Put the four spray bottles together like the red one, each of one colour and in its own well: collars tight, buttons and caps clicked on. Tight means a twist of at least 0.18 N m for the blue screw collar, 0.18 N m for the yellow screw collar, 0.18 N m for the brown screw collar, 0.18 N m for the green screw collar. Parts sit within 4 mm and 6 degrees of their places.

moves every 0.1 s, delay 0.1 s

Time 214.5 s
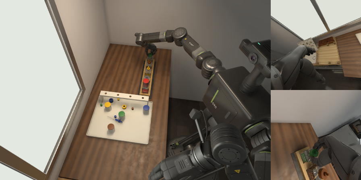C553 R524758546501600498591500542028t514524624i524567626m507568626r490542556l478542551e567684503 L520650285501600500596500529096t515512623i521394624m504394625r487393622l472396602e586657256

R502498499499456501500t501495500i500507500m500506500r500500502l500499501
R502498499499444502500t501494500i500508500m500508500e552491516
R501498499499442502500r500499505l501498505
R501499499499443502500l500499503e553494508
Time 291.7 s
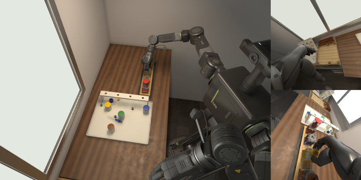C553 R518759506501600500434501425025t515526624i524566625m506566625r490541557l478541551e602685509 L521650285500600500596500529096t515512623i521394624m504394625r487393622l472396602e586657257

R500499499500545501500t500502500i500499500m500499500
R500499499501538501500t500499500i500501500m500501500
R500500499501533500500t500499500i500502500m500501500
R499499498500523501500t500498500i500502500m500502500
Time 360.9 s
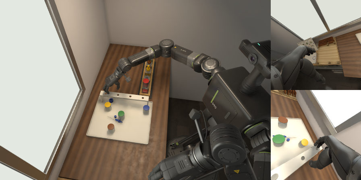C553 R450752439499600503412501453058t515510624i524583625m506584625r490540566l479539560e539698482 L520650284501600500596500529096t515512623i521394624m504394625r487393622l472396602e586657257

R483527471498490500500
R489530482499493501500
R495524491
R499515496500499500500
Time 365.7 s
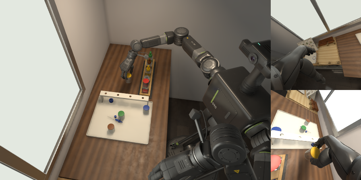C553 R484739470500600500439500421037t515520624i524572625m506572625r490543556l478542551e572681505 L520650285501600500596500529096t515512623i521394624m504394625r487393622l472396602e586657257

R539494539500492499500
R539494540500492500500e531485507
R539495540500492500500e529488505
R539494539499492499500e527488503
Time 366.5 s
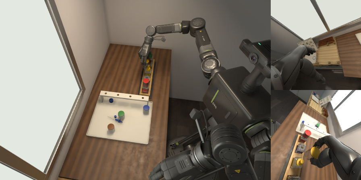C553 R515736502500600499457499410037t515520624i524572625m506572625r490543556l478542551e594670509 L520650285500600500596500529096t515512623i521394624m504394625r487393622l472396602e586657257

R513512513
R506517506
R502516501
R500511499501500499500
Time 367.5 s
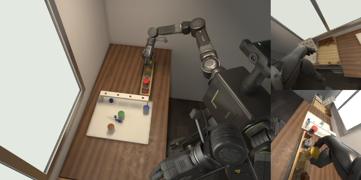C553 R518744506500600500460500409037t516520624i524572625m506572625r490543556l478542551e594670509 L520650285500600500596500529096t515512623i521394624m504394625r487393622l472396602e586657257

R499499498
hold
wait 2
R500499498t501528492i499486496m500487496
R500501497t502531491i498484496m500486495
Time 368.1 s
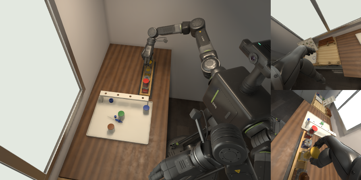C553 R518744506500600500460500409037t516520624i524572625m506572625r490543556l478542551e594670509 L520650285500600500596500529096t515512623i521394624m504394625r487393622l472396602e586657257

R499502497
R499504498t503531490m499485495
R500504499
R501504499
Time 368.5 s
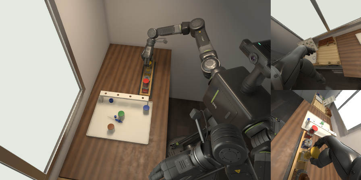C553 R518746505500600500460500409037t515520624i524572625m505572625r490543556l478542551e593671509 L520650285500600500596500529096t515512623i521394624m504394625r487393622l472396602e586657257

R501504499
R500505499
R500505499
R500504499
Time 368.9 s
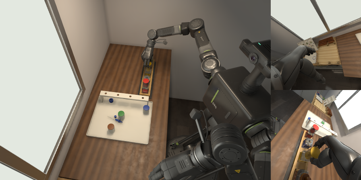C553 R518748505500600500460500409037t515520624i524572625m505572625r490543556l478542551e592671509 L520650285500600500596500529096t515512623i521394624m504394625r487393622l472396602e586657257

R500504499
R500504499
R500504499
R500504499
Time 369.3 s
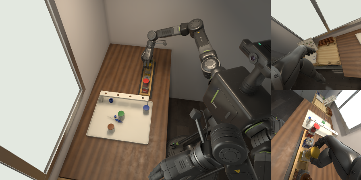C553 R518750505500600500460500409037t515520624i524572625m505572625r490543556l478542551e591672509 L520650285500600500596500529096t515512623i521394624m504394625r487393622l472396602e586657257

R500504499
R500504499
R501505499
R501507499t502530491
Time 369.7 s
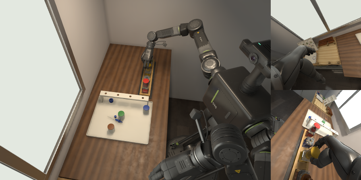C553 R518751505500600500459500409036t515521624i524572625m505572625r490543556l478542551e591672509 L520650284500600500596500529096t515512623i521394624m504394625r487393622l472396602e586657257

R501508500
R501510500
R501512500
R502513501
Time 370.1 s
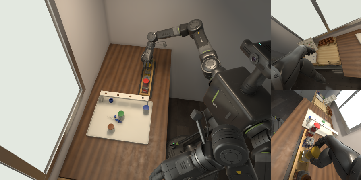C553 R517752505500600500459500409036t514521624i524572625m505572625r490543556l478542551e590673509 L521650284500600500596500529096t515512623i521394624m504394625r487393622l472396602e586657257

R502515501
R502516501
R502517502500499499500
R500514500
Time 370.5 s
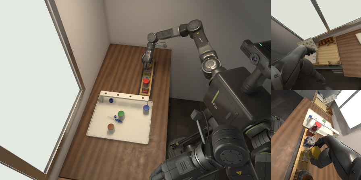C553 R518754505499600500459500409036t514519624i524571625m505570624r490543556l478542551e590673509 L521650284500600500596500529096t515512623i521394624m504394625r487393622l472396602e586657257

hold
hold
hold
R500513500
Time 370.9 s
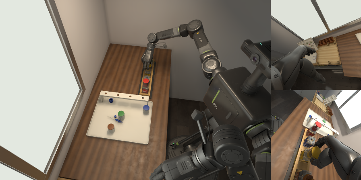C553 R518755505499600500459499409036t514519624i524571625m505570623r490543556l478542551e590673509 L521650284500600500596500529096t515512623i521394624m504394625r487393622l472396602e586657257

hold
R498501501500500500500
hold
hold
hold
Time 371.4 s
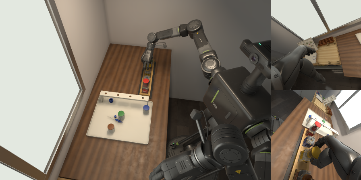C553 R517754505499600499459499409036t515519624i524571625m505571624r490543556l478542551e590673509 L520650285500600500596500529096t515512623i521394624m504394625r487393622l472396602e586657257

hold
hold
hold
R499500500500500500500
hold
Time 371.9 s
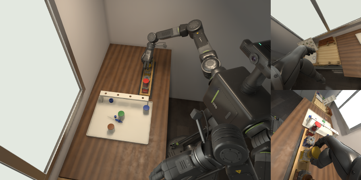C553 R517754505499600499459499409036t515519624i524571625m505570624r490543556l478542551e590673509 L521650284500600500596500529096t515512623i521394624m504394625r487393622l472396602e586657257

hold
R500500499
hold
R500499499500500500500
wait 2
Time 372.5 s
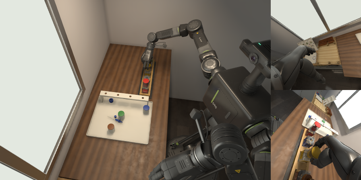C553 R517754505498600499459498409036t515520624i524571625m505571624r490543556l478542551e590673509 L520650285500600500596500529096t515512623i521394624m504394625r487393622l472396602e586657257

hold
R501507499501499499500t502519496i499491498m501491497
R503514498501498498500t500503500i500498500m500498500
R502514498501499498500t500499500i500501500m500501500
Rt499500500i500502500m500502501
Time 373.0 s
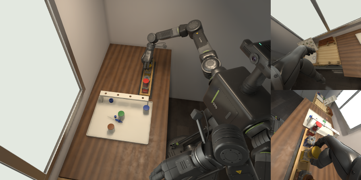C553 R518757505500600500460500408039t515517624i524572625m505571624r490543556l478542551e589674509 L521650284500600500596500529096t515512623i521394624m504394625r487393622l472396602e586657257

Rt500499500i500503500m500502500
Rt500499500i500503500m500503500
Rt500494500i500507500m500508500r500498502l500499502
Rt500495500r500499504
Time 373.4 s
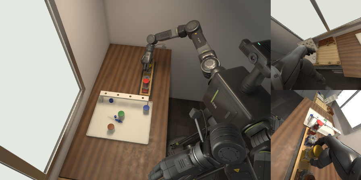C553 R518758505500600500460500408047t515515624i524577625m505576625r490542556l478542551e588674509 L520650285500600500596500529096t515512623i521394624m504394625r487393622l472396602e586657257

R501498499t500498500m501504500r500497504l501498505
R500498499t500499500i500502500m501502500r500499505l501499503
R500492499t500498500i500503500m501503500r500500504l501498504
R499483498r500500504
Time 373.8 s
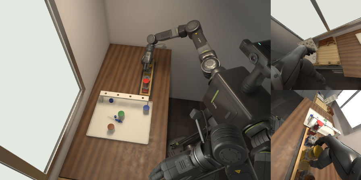C553 R518757505500600500460500408055t515511624i524582625m506581625r490540562l479540556e589674509 L520650285500600500596500529096t515512623i521394624m504394625r487393622l472396602e586657257

R499469496r500500502l500499503
R497459493m500501501r500500502
R493459485r500500502
R488466476500499500500
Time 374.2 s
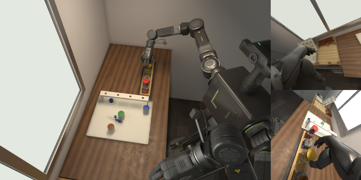C553 R516743502500600500460500408058t515510624i524583625m506584625r490540565l478539559e593671509 L520650285500600500596500529096t515512623i521394624m504394625r487393622l472396602e586657257

R482482465
R477495458500498500500
R475505454
R475508453500498500500
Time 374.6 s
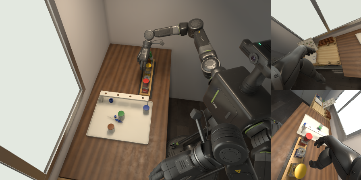C553 R508739486500600500462500407058t515510624i524583625m506584626r490540566l478539559e587673508 L520650285500600500596500529096t515512623i521394624m504394625r487393622l472396602e586657257

R475509452
R475509452500498501500
R476509453500498501500
R476509453500498500500
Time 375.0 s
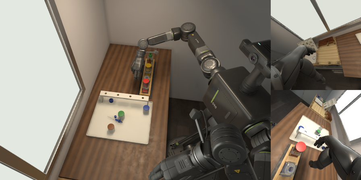C553 R497744467500600500465500406058t515510624i524583625m506584626r490540566l478539559e576679506 L520650285500600500596500529096t515512623i521394624m504394625r487393622l472396602e586657257

R476509453500498500500
R475508453499498501500
R475509453500498501500
R475509452500498501500
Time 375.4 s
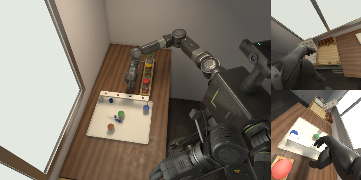C553 R486748447501600500468500405058t515510624i524583625m506584626r490540566l478539559e561688500 L520650285500600500596500529096t515512623i521394624m504394625r487393622l472396602e586657257

R476509453
R477509453500498500500
R477509454500498500500e467514472
R476509453500498501500e466512468
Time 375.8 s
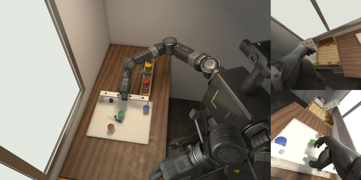C553 R476752428501600500470500405058t515510624i524583625m506584626r490540566l478539559e547696489 L520650284501600500596500529096t515512623i521394624m504394625r487393622l472396602e586657257

R476509453500498501500e468511466
R477511453
R477511454500498501500
R476511454500498501500
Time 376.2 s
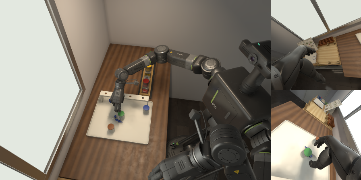C553 R466757408501600500473500404058t515510624i524583625m506584626r490540566l478539559e534701474 L520650284501600500596500529096t515512623i521394624m504394625r487393622l472396602e586657257

R477512455500498501500
R478513457
R481513462500499501500
R484513468500498501500
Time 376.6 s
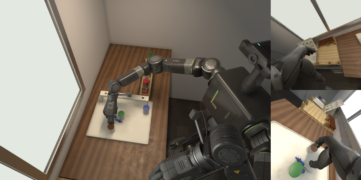C553 R456763390501600500475500403058t515510624i524583625m506584626r490540566l478539559e525705454 L520650284501600500596500529096t515512623i521394624m504394625r487393622l472396602e586657257

R489511478
R495507488
R498502496
R500500500
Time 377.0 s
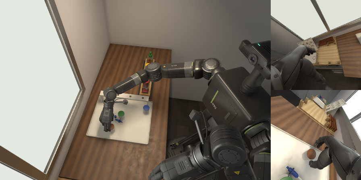C553 R453767384500600500476500403058t515510624i524583625m506584626r490540566l478539559e523706444 L520650284501600500596500529096t515512623i521394624m504394625r487393622l472396602e586657257

hold
hold
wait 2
R502499501
hold
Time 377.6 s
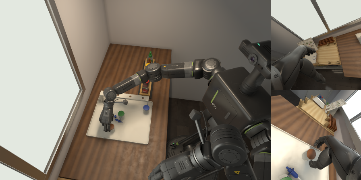C553 R453767384500600500476500403058t515510624i524583625m506584626r490540566l478539559e523707444 L520650284501600500596500529096t515512623i521394624m504394625r487393622l472396602e586657257

hold
hold
R501503501
R501507501
R502513500
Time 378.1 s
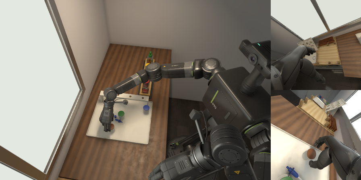C553 R453768384500600500476500403058t515510624i524583625m506584626r490540566l478539559e523707444 L520650284501600500596500529096t515512623i521394624m504394625r487393622l472396602e586657257

R502515500t500503500i500497500m500497500
R501513500t500506500i500494500m500495500
R500507500m500495500
R501503500t500505500i500495500m500494500
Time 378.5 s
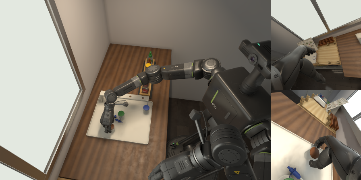C553 R453774384500600500476500403050t515514624i524579625m506580626r490540566l478539559e523710442 L520650284501600500596500529096t515512623i521394624m504394625r487393622l472396602e586657257

R502500500500499500500t500504500i500495500m500494500
Rt500504500i500495500m500494500
R501498500500501500500t500504500i500495500m500494500
Rt500499500i500499500m500499499
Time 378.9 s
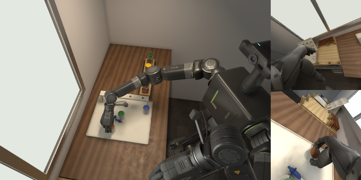C553 R453774384500600500477500403041t515518624i524573625m506573626r490540566l478539559e523710442 L520650284501600500596500529096t515512623i521394624m504394625r487393622l472396602e586657257

R501499501t501507499i499498500m500497499r500500499
Rt501515498i499495499m500494498r500500497l501501498
Rt502520496i499492498m500491497
R501498501t501518496r500500497l501501497
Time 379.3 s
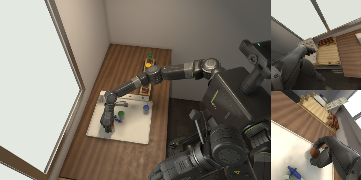C553 R453774384500600500476500403038t515520624i524573625m506572625r490540564l479539558e523710442 L520650284501600500596500529096t515512623i521394624m504394625r487393622l472396602e586657257

R502494502t501519496i499490498m500489497r500500497
R503487504t501518496r500500497l500500498e499491509
R506476510r500500497l500500498
R509467517500501500500
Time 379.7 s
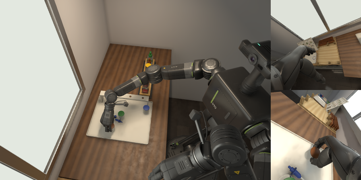C553 R454771385500600500476500403036t515520624i524572625m506571625r490540561l479540555e523707447 L520650284501600500596500529096t515512623i521394624m504394625r487393622l472396602e586657257

R514463527500502500500r500501497l500501498
R518464535500503500500
R521467542500503500500
R522472545500503500500r500501498l500501498
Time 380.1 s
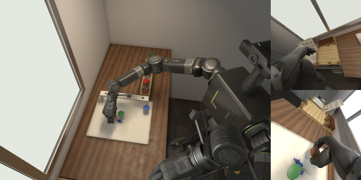C553 R459757397500600500473500404036t515520624i524572625m506571625r490541558l479541553e529701466 L520650284501600500596500529096t515512623i521394624m504394625r487393622l472396602e586657257

R523475547500503499500
R524477548499503499500e526483541
R524480548499503499500r499501499e530484539
R525481550500504500500
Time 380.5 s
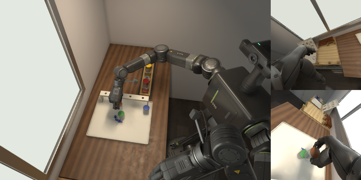C553 R469747417500600500469500405036t515520624i524572625m506571625r490542556l478542551e541695484 L520650284501600500596500529096t515512623i521394624m504394625r487393622l472396602e586657257

R525483550500504499500
R525484550500503499500
R525485549500503499500
R526485550500503500500
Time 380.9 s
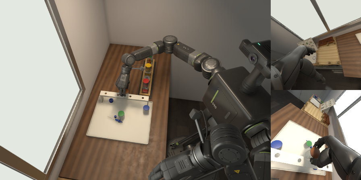C553 R479740438500600500464500407036t515520624i524572625m506571625r490542556l478542551e556689497 L520650284501600500596500529096t515512623i521394624m504394625r487393622l472396602e586657257

R526486549500503500500
R526487550500504500500
R525488549500504499500
R525488550501503499500
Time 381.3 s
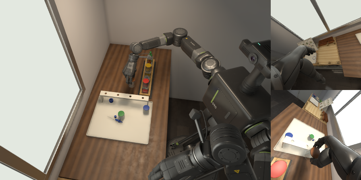C553 R489735459499600499459499409036t515520624i524572625m506571625r490542556l478542551e572681505 L520650285501600500596500529096t515512623i521394624m504394625r487393622l472396602e586657257

R525489550501503499500
R526489551500504500500
R526490550500504500500e530490506
R525491549500504500500e525493504
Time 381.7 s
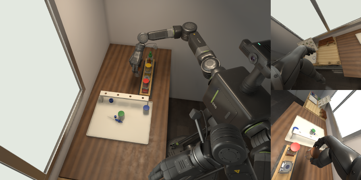C553 R499731480500600500454499411036t515520624i524572625m506571625r490542556l478542551e585675508 L520650285501600500596500529096t515512623i521394624m504394625r487393622l472396602e586657257

R525492550500503499500e522492502
R526494550501503499500
R525495550501504500500
R525498550500504500500
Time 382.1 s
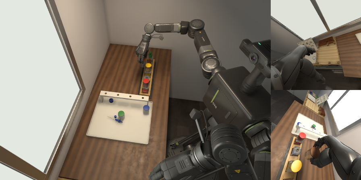C553 R510728502500600500450500414036t515520624i524572625m506571625r490542556l478542551e594672509 L520650285500600500596500529096t515512623i521394624m504394625r487393622l472396602e586657257

R523504548500503499500
R522509544500503499500
R517516533
R511521522501502500500
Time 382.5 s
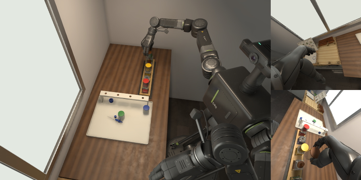C553 R519731521500600499445499416036t515520624i524572625m506571625r490542556l478542551e596672509 L520650285500600500596500529096t515512623i521394624m504394625r487393622l472396602e586657257

R505525511
R502524504
R501519500
R500512499
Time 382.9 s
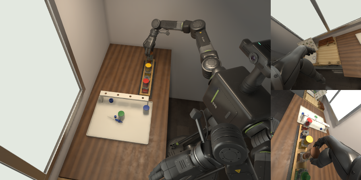C553 R521741526500600500445500417036t515520624i524572625m506571625r490542556l478542551e594674509 L520650285500600500596500529096t515512623i521394624m504394625r487393622l472396602e586657257

hold
R500500499
hold
hold
hold
